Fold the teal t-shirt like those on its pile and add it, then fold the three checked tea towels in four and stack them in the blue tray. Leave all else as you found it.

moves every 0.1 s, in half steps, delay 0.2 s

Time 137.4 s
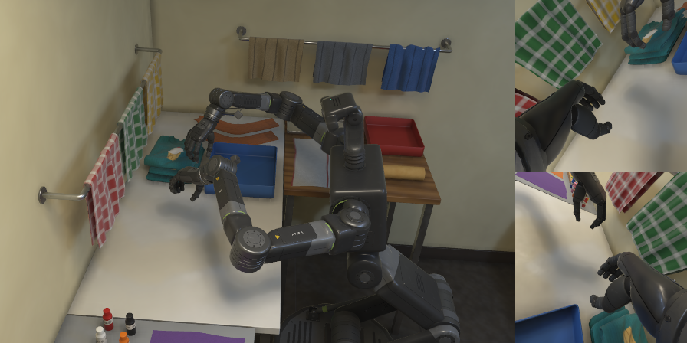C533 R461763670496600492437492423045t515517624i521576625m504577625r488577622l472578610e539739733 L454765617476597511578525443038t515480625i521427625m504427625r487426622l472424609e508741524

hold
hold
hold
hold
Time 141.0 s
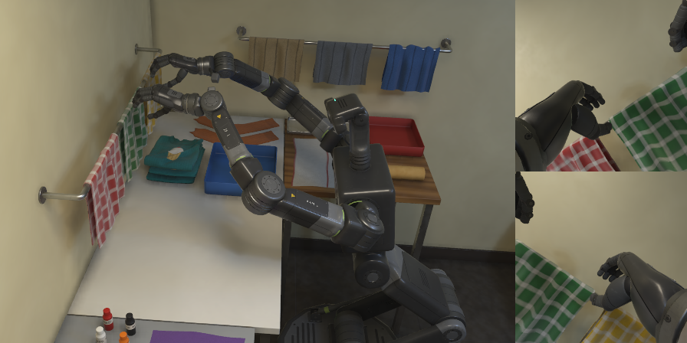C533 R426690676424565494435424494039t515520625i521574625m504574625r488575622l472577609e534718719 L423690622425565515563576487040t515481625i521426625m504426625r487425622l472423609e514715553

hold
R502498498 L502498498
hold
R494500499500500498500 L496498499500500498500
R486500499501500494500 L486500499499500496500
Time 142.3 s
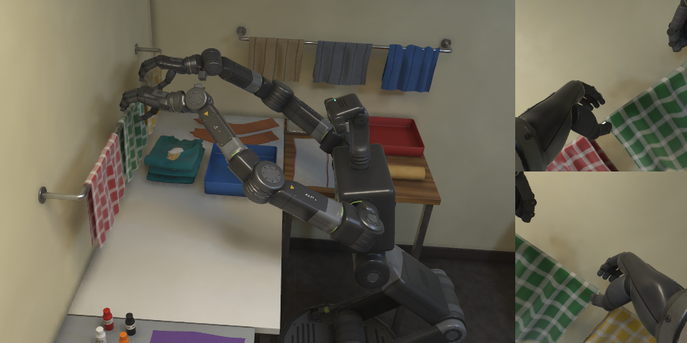C533 R417694676431572494428431494039t515520625i521574625m504574625r488575622l472577609e528717709 L414693623432572514571569486040t515481625i521426625m504426625r487425622l472423609e514714566

R480522498 L482520497
R484520497 L484520499
R488518500500500500500 L488518498
R492512499 L494514497
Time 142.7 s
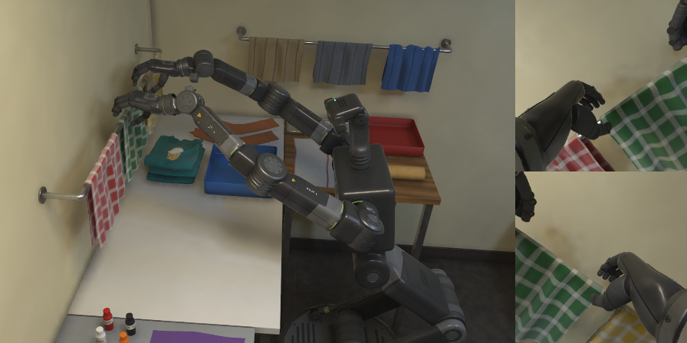C533 R412698677435576495425435494039t515520625i521574625m504574625r488575622l472577609e525717703 L409698623436576512574565486040t515481625i521426625m504426625r487425622l472423609e516714574

L498508498
R501500496
Re501496496
hold
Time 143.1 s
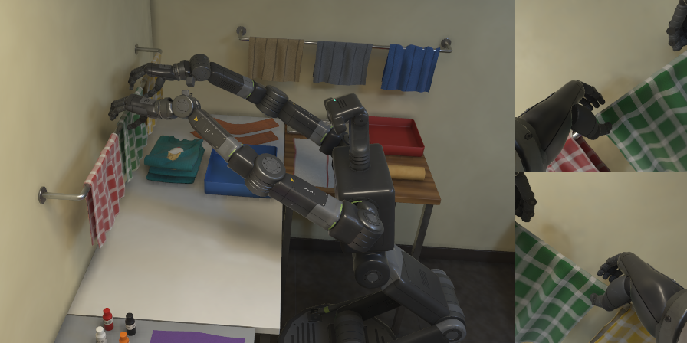C533 R408702677435576494425435494039t515520625i521574625m504574625r488575622l472577609e524719702 L405701624436575512574566486040t515481625i521426625m504426625r487425622l472423609e515715576

hold
R505498497
hold
hold
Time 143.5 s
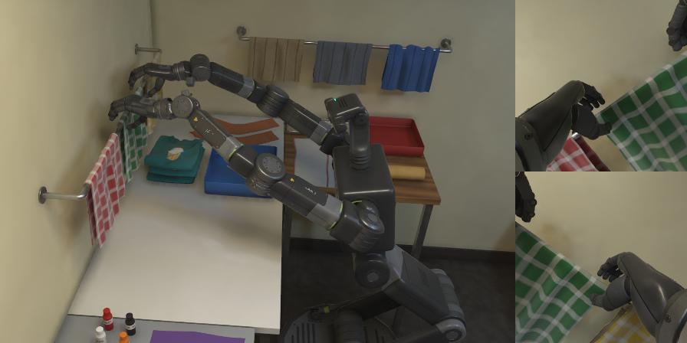C533 R409702677435576494425435494039t515520625i521574625m504574625r488575622l472577609e524718702 L405702624436575512574566486040t515481625i521426625m504426625r487425622l472423609e515715576

hold
hold
R505496497
hold
hold
R503496496
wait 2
Rt500503500i500498500m500497500r500497500l500496500 Lt500496500i500502500m500502500r500503500l500504500
Rt500505500i500495500m500495500r500495500l500493500 Lt500494500i500504500m500505500r500505500l500506500
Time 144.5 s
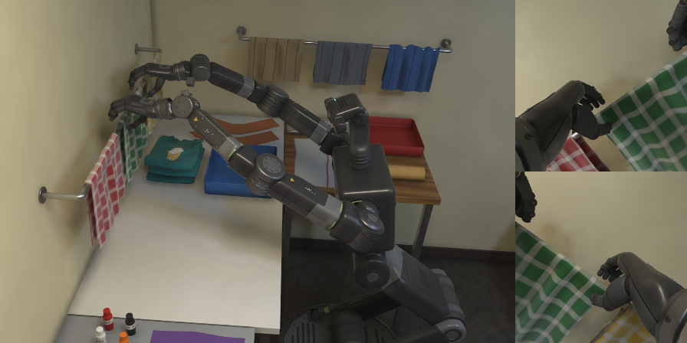C533 R409701677435576495425435494039t515520625i521574625m504574625r488575622l472577609e524718702 L405702624436575512574566486040t515481625i521426625m504426625r487425622l472423609e515715576

Rt500505500m500495500 Li500504500r500505500
Rt500505500i500496500m500495500r500495500l500494500 Lt500495500i500504500m500505500r500505500l500506500
Rt500505500i500496500m500495500r500495500l501494500 Lt500495500i500504500m500505500r500505500l500505500
Ri500496500m500495500r500495500 Lt500495500i500504500m500505500r500505500l500505500
Rt500505500i500496500m500495500r500495500l500495500 Lt500495500i500504500m500505500r500505500l500505500
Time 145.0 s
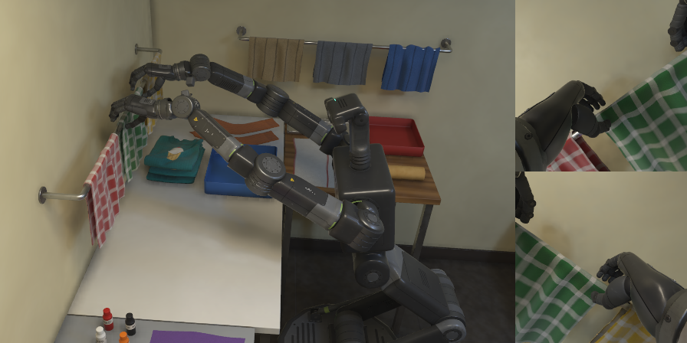C533 R409701677435576494425435494029t515525625i521569625m504569625r488570622l472570609e524718702 L405702624436575512574566486029t515475625i521430625m504431625r487430622l472429609e515715576

Rt499505500i500495500m500495500r500495500l500496500 Lt500495500i500504500m500505500r500505500l500505500
Ri500496500m500495500r499495500l500496500 Lt500494499i500504500m500505500r500505500l501505500
Rt500506500i500495500m500495500r500495500l500496500 Lt500493499i500504500m500505500r500505500l501505500
Rt500507499i500495500m500495500r500495500l500496500 Lt500497499i500505500m500505500r500505500l500505500
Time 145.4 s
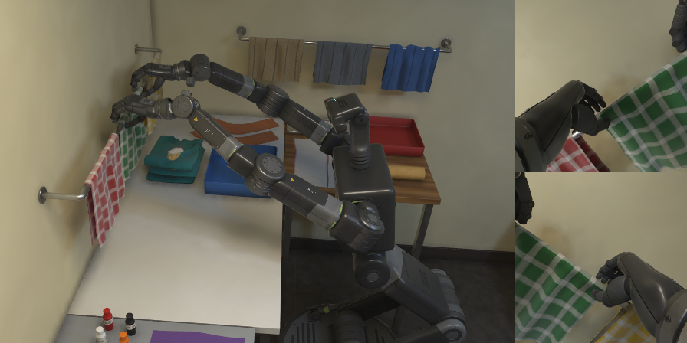C533 R409701677435576495425435494019t515529625i521564625m504563625r488563622l472564609e524718702 L405702624436575512574566486021t515472625i521435625m504437625r487437622l472436609e515715576

Rt500506499i500495500m500494499r500495500l500496500 Li500505500m500505500r500505500l500504500
Rt500503499i500494500m500493499r500495500l500496500 Li500505500m500506500r500505500l500505500
Ri500493500m500498499r500494500l500496500 Li500506499m500506499r500505500l500505500
Ri500492499m500498499r500494499l500496500 Li500507500m500502499r500506500l500505500
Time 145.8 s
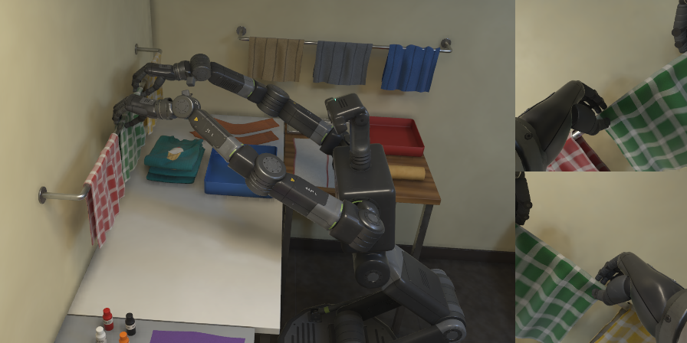C533 R409701677435576494425434494015t515530626i521561626m504560626r488558622l472560609e524718702 L406701624436575512574566486016t515471625i521439625m504441626r487442622l472441609e515715576

Rt500506499i500494499m500497499r500494499l500495500 Li500507499r500506500l500505500
Rt500512497i500493497m500495498r500496499 Lt500493498i500504498m500504498r500502499l500502500
Rt501517495i499490496m500494498r501496498 Lt501488497i499507497m500506498r501503499
Rt501521494i499488495m500493497r501495498l500498500 Lr501504498
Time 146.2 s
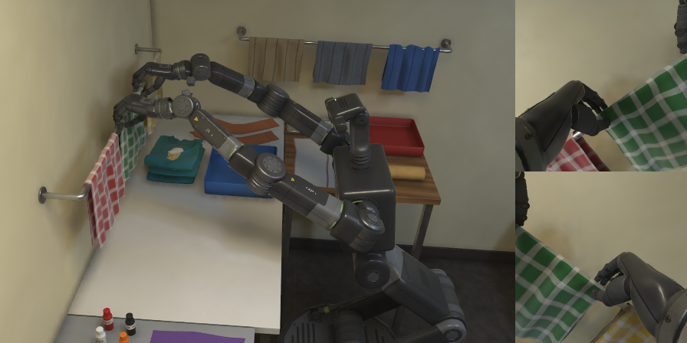C533 R409701677434575494425434494014t515529625i521558627m504558626r487555623l472555609e524718702 L406701624435575513574566486016t515472625i521441627m504442626r487447622l472447609e515715576

Rt501518495i499490497m500494498 Lr501503499
Rt500513497i500493498m500495498r501497499 Lm501505498
Rt500512497
Rm501496498r500497499
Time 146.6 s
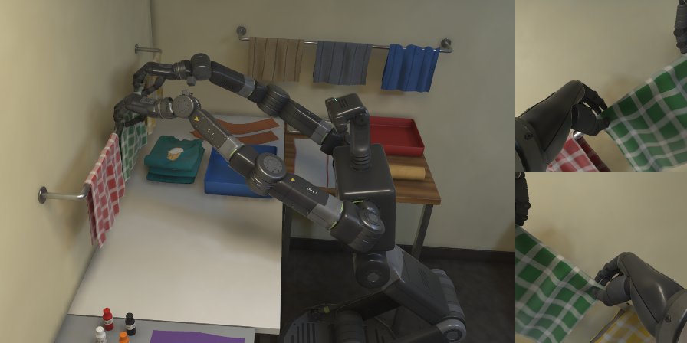C533 R409700677434575495425434494012t515530625i521557626m503557626r487554622l472551609e524718702 L406701624435575513574566486013t515471625i521442626m503443626r487448623l472448609e515715576

Rr500498499
hold
Rr501498499
Rt500512497i499493498
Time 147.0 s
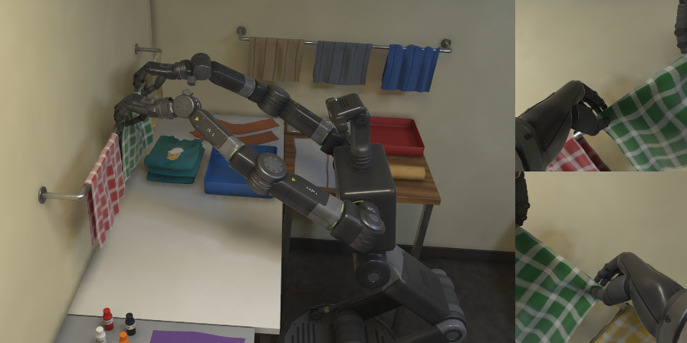C533 R409700677434575494425434494010t516531625i521557626m504557626r487553622l472551609e524718702 L406701624435575513574566486012t516469624i521442626m504443626r488448622l472448609e515715576

Rt500513496i499492497m500495498
Rt500514496r500498499
Rt500511497i500493497m500496498
Rm500496499
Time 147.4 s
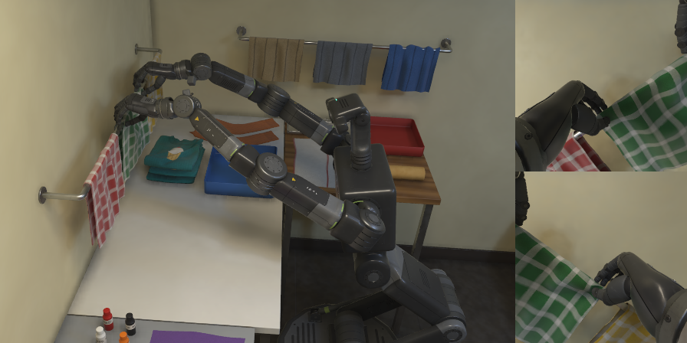C533 R409700677434575494425434494010t516531625i521557626m504557626r488553622l472551609e524718702 L406701623435575513574566486012t516469624i521442626m504443626r488448622l472448609e515715576

Ri500494498
Rr500499500
hold
Rt500511497i499494498
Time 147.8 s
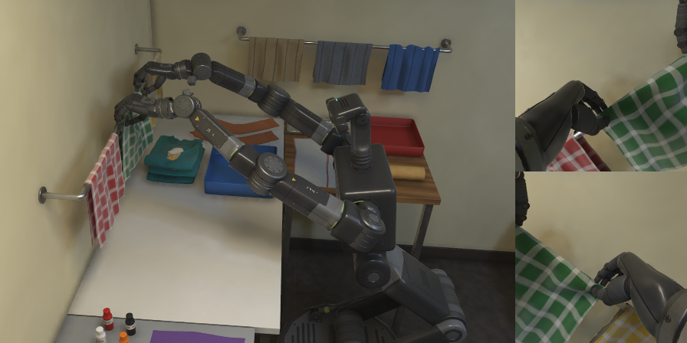C533 R410700677434575494425434494008t516532625i522555625m504556626r488552621l472551609e524718702 L406700623435575513574566486011t516469624i521442626m504444626r488448622l472448609e515715577

R498508498t500513497i499493498 L500506498
R498506498t500514496m501496498r500498499 L500504498
R500504498t500514496i499492498m501495498 L502502498
R500502498t500509497i500494498m500496498r500499500 L502500498
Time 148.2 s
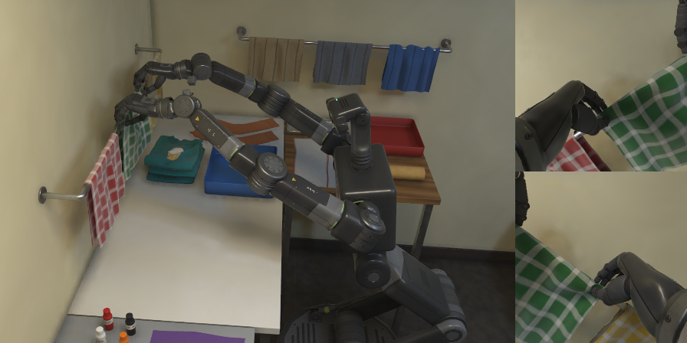C533 R410700677434575494425434494008t516533625i521555626m504556626r487552622l472551609e524718702 L406700623435575513574566486010t516468624i521442626m504444626r488448622l472448609e515715576

R500502498 L503500496
R502500498t500509498i500494498m500496499 L503500496t500495499m500504499
R504498499t500510497i499494498r500499500 L505498497t500494499i500503499
R504498499t500511497 L507496497t500493499i500504499m500504499
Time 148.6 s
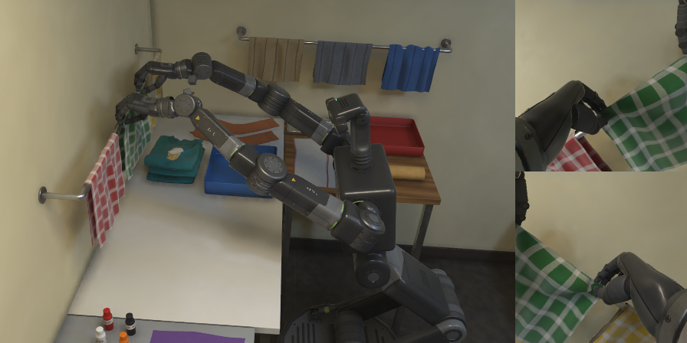C533 R410700676434575494425434494003t516536624i521554626m504555626r487551621l472551609e525718703 L407700624435575513574566486004t516464623i521446625m504445625r488450621l472448609e515715575

R505496497t500511496i499492497m500495498r500498499l501499500 L507496497t500492497i500505498m500504498l500501500
R507494497t501512496 L507494497t500491497i500506498m500505498r500501499
R509494498t501513496i500491497 L509494498t500490496i499507497m501505498l500502500
R509492498 L511492496t500489497
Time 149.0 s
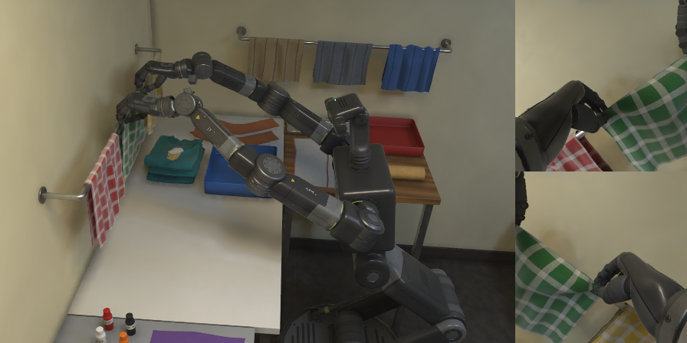C533 R410699677435575494425434494001t515538624i521554626m504555626r487550622l472551609e525717703 L407700623435575512574566486001t516462623i521446625m504446625r488450621l472448609e515714574

R513488496 L513488496
R517482495t501514495m501494497l500499500 L519482495i500507498
R521478496i499491496 L521480496m500505498e506486491
R521478496 L521480496e506486491
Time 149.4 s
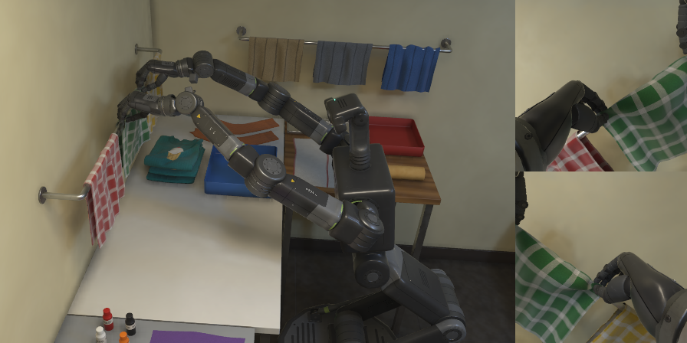C533 R411698677435576495425435494001t516538624i522553626m504554626r487549621l473550609e526717704 L408699623436575512574566486000t516461623i520446625m504447625r488451620l472450609e515714573

R517482497 L517482495i500508497m500506498e507486495
R513486498 L515486497t500489496
R509492498 L509492498i499508497
L505498497
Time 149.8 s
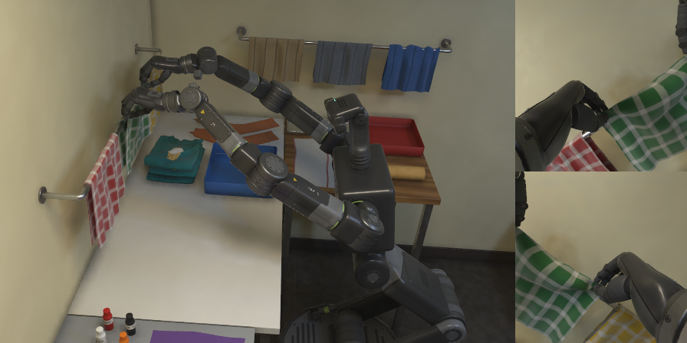C533 R415695676435575495425434494000t516538624i522554626m504554626r487549621l473549609e527715705 L411695623435575512574566486000t516461624i521447625m504448626r488451620l472451609e516711570

Lt500488496
hold
hold
hold
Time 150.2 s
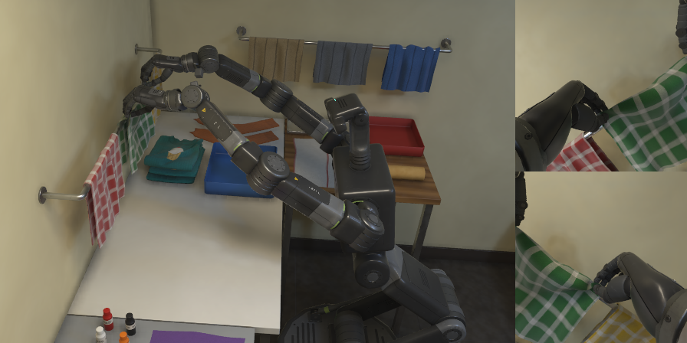C533 R416694676435576495425435494000t516538624i522554626m504554626r487549621l473549609e527715705 L412694623436575512574566486000t516462624i521447625m504448626r488451620l472451609e517710570

hold
L505500495
L505500493m500506497
hold
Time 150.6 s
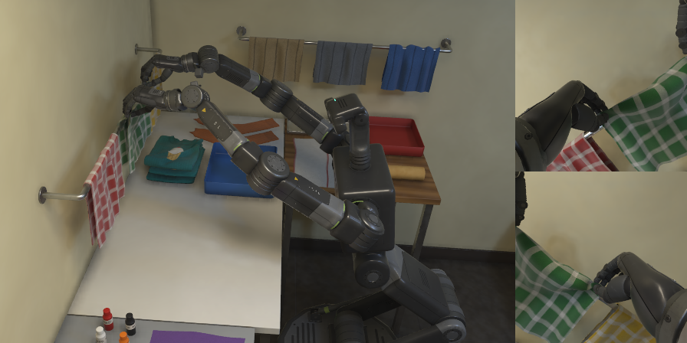C533 R416693676435576494425435494000t516538624i522554626m504554626r487549621l473549609e527715705 L412694623435575512574566486000t516462624i521447625m504448626r488451620l472451609e517710570

hold
hold
hold
hold
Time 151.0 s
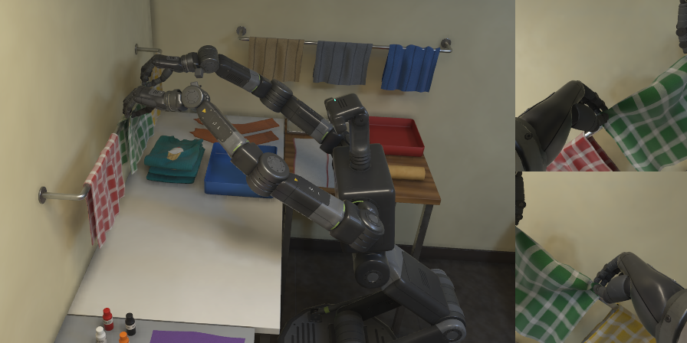C533 R416693676435576495425435494000t516538624i522554626m504554626r487549621l473549609e527715705 L413694623435575512574566486000t516462624i521447625m504448626r488451620l472451609e517710568

hold
hold
hold
hold
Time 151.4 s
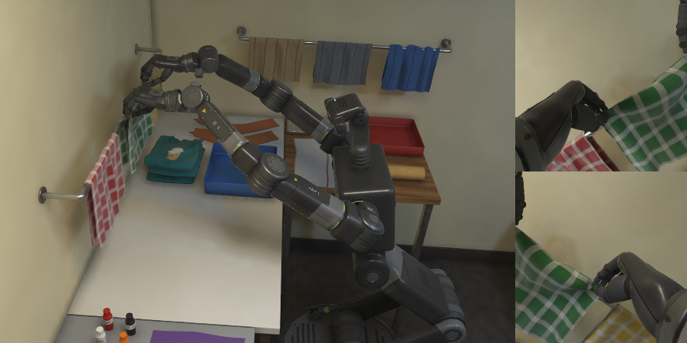C533 R416694676435576494425435494000t516538624i522554626m504554626r487549621l473549609e527715705 L413694623436575512574566486000t516462624i521447625m503448626r488451620l472451609e517710568

hold
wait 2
R515484497 L517484495
R529470497 L531470496
R547454497500500502500 L546454492500500502500
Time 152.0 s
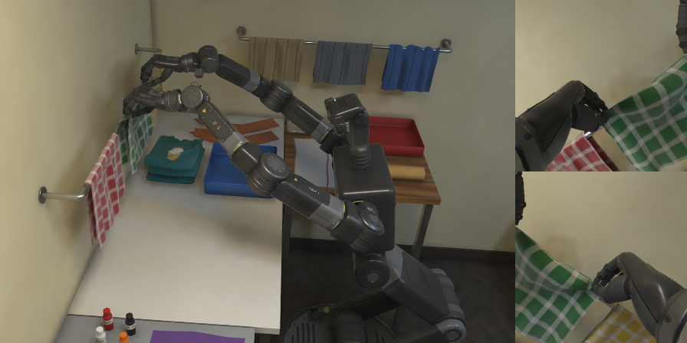C533 R416694676435576495425435494000t516538624i522554626m504554626r487549621l473549609e527715705 L413694623436575512574566486000t516462624i521447625m503448626r488451620l472451609e517710568

R558448497 L556450492
R564446496500500502500e530476522 L565448492500500502500
R568446494 L571448491
R573452489500500502500 L574452487502500502500
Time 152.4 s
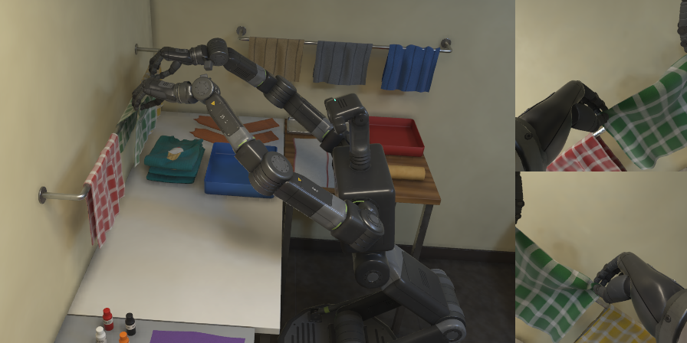C533 R424685676434575494425434494000t516539624i522554626m504554626r487549621l473549609e531712708 L422685622435575512574566486000t516462624i521447625m503448626r488451620l472451609e519706564

R576456486499500504500 L577454482502500502500
R579460480501500504500 L577460478501500504500e522476449
R578466476 L577468472e524478446
R575484467500498502500 L574486465502502502500
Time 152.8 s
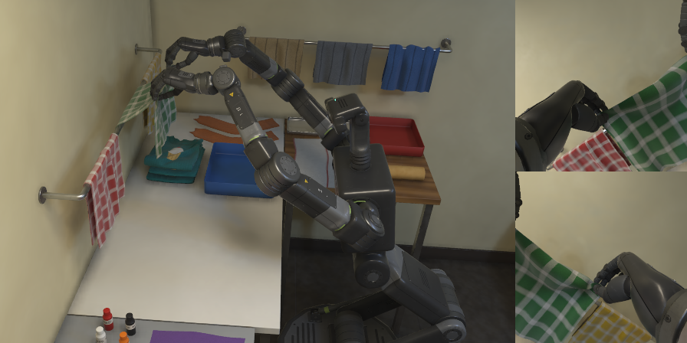C533 R437677675433574494427432494000t516539624i522554626m504554626r487549621l473549609e538708714 L434677620433574513572568486000t516462624i521447625m503448626r488451620l472451609e522701555

R566508462500498502500 L567508460
R550536461e519512528 L550538461500500500500
R537560464e511518527 L535562464
R522574468e506522523 L521576465
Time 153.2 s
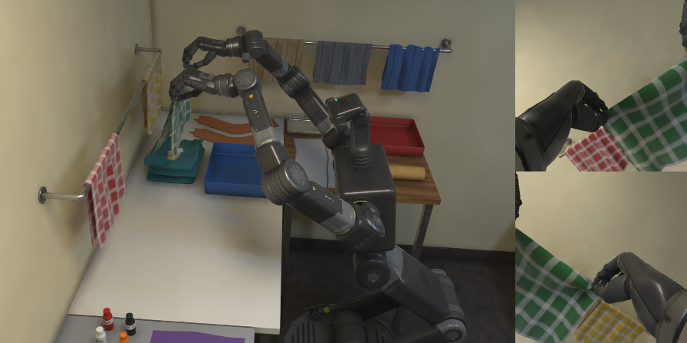C533 R453675668431572494428430494000t516539624i522554626m504554626r487549621l473549609e543706719 L450675613432572514570570486000t516462624i521447625m503448626r488451620l472451609e526698542

R513578466500500498500 L513578466
R500576465501500496500 L500578467499500496500e497536453
R492576466501500492500 L492576468498500491500e498534459
R484576468500500492500 L482576468498500491500e496536465
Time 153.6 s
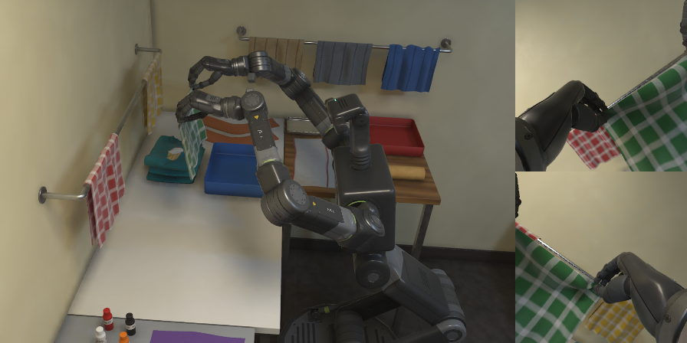C533 R457689662431572494428431494000t516539624i522554626m504554626r487549621l473549609e545711724 L454690606432572513570570486000t516462624i521447625m503448626r488451620l472451609e526705529

R477576469500500492500 L477576469500500492500e494540468
R473576471501500492500 L473576471500500492500e493540472
R471572472501500492500 L470572474500500492500
R470572474501500494500 L470574476497500493500
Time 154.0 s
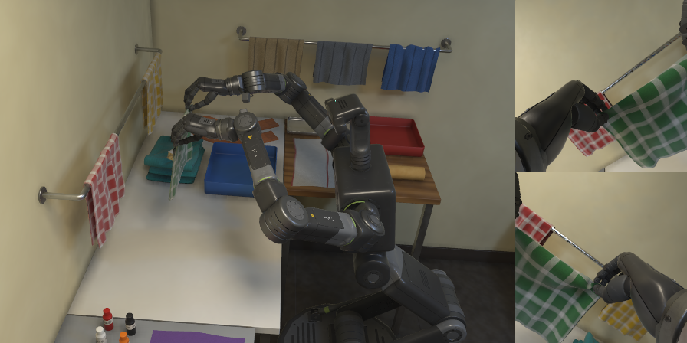C533 R453705656435576494424435494000t516539624i522554626m504554626r487549621l473549609e541715724 L450706600436576513574565486000t516462624i521447625m503448626r488451620l472451609e525712521

R468574476499500494500 L468574476497500493500
R466574477500500492500e474524485 L466572477498500491500
R465572481502500490500 L463572479500500492500
R463566483501500492500 L463568483500500492500e493528493
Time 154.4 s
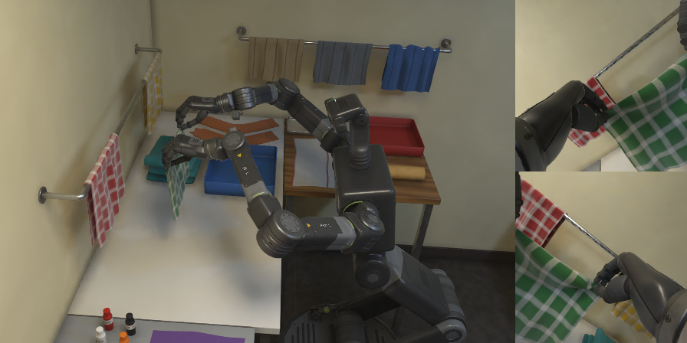C533 R446721651439579495421439494000t516538624i522554626m504554626r487549621l473549609e535720721 L443721595440579511578561485000t516462624i521447625m503448626r488451620l472451609e524720517

R462566485501500492500 L462566485498500491500
R464560487500500492500 L464558487497500493500
R467552490499500494500 L467552490499500494500
R471542491501500496500 L471542491499500494500
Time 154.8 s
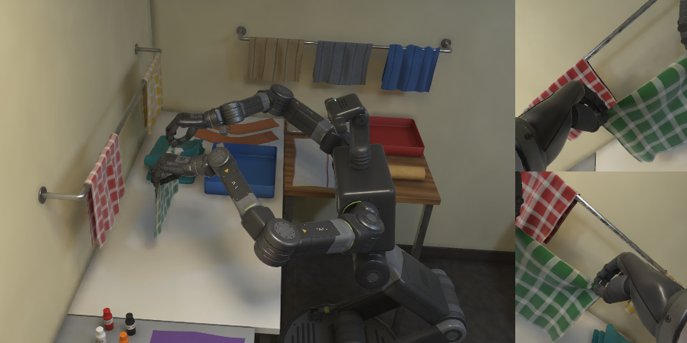C533 R438735647444583496418444493000t516538624i522554626m504554626r487549621l473549609e530724717 L435735592445583510581556484000t516462624i521447625m503448626r488451620l472451609e522726516

R477532494501500496500 L477532494
R489516496 L488518498
L498506500500500500500
hold
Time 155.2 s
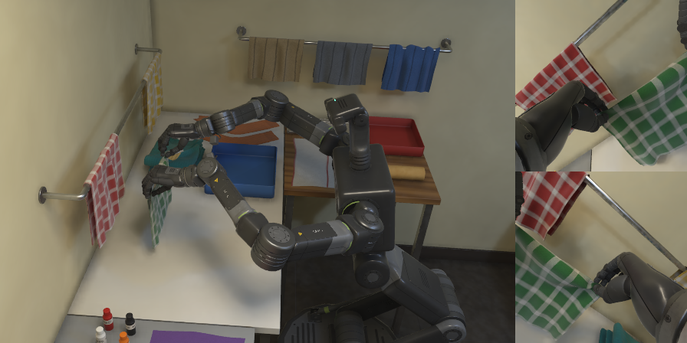C533 R432744645447585496415447493000t516538624i522554626m504554626r487549621l473549609e526729713 L429744590448585510583553484000t516462624i521447625m503448626r488451620l472451609e520731517

hold
R502498502
hold
hold
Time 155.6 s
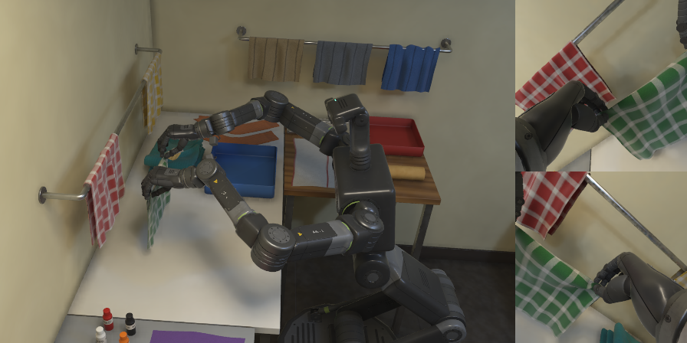C533 R432744645447585496415447493000t516538624i522554626m504554626r487549621l473549609e526729713 L429744590448585510583553484000t516462624i521447625m503448626r488451620l472451609e520731517

R500498502 L502496502
R499498504 L501496504
hold
hold
